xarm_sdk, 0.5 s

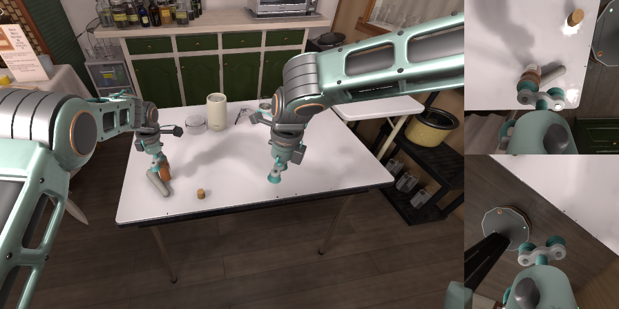R 483 -194 219, -2 2 -100, 77 -64 -2, 40. L 684 134 110, 1 0 -100, -96 28 -1, 0. Camera 131 -15 641, 71 -13 -69, -18 -98 0
right.set_servo_cartesian([483.3, -194.0, 219.3, -178.6, -0.3, 50.0])
right.set_gripper_position(850)
left.set_servo_cartesian([683.6, 134.3, 110.2, -179.5, 0.1, -106.5])
left.set_gripper_position(0)

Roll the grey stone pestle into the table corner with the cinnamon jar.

right.set_servo_cartesian([483.3, -193.9, 219.3, -178.6, -0.3, 50.0])
left.set_servo_cartesian([678.1, 146.6, 110.1, -181.1, 0.5, -109.5])
